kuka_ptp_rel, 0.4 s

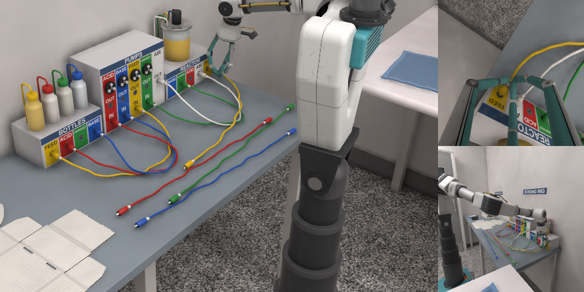R joints 44 65 -55 73 72 -65 -79, 578 -632 822, 21 -4 -98, 11 99 -1, 3, tips 0 -8 200, 8 5 200, 0 6 198. Torso joints 426. Base. Camera -275 1092 1795, 37 -75 -55, -89 -46 3

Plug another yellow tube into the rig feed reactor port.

PTP_REL {A1 1.56, A2 -1.96, A3 -0.07, A4 -2.97, A5 -0.35, A6 -0.76, A7 -1.41}
GRIP(57.9)
SET_thumb({thumb_x 0.0, thumb_y 22.6, thumb_z -13.3})
SET_index({index_x -26.9, index_y -15.9, index_z -19.5})
SET_middle({middle_x 26.0, middle_y -15.0, middle_z -19.5})
